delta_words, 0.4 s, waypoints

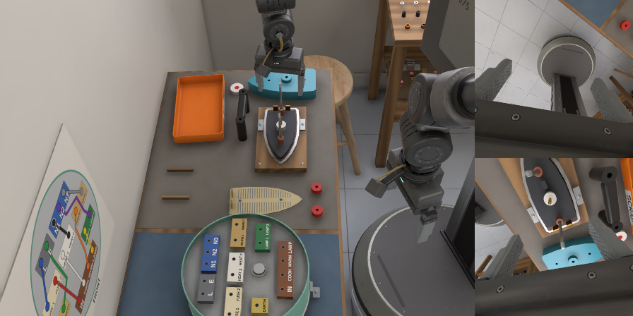R 14 999 1015, 0 100 1, -97 0 24, 92. L 226 878 554, 0 100 0, -27 0 96, 110. Base. Camera 1930, -8 78 62, 100 10 0

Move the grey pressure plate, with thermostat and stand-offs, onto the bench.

R left 3 up 14 near 35 ccw 10 L right 0 B500500500
